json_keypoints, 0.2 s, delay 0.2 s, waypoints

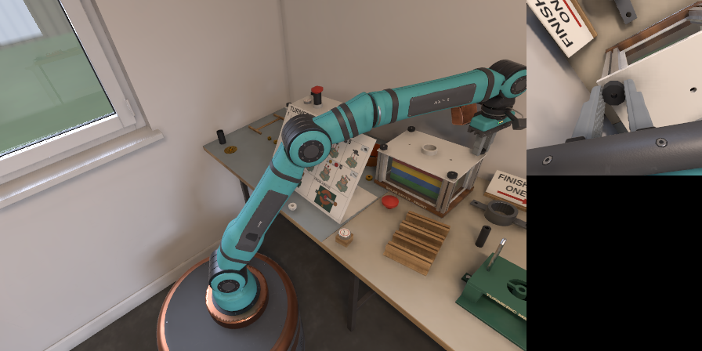R 870 -352 173, 1 1 -100, -99 16 -1, 23. Base. Camera -32 -697 754, 33 73 -60, 85 -51 -15
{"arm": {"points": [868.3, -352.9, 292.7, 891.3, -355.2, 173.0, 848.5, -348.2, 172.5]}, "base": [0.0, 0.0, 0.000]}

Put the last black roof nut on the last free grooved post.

{"arm": {"points": [868.2, -353.3, 292.9, 895.3, -353.6, 173.1, 843.8, -349.4, 172.6]}, "base": [0.0, 0.3, 0.000]}
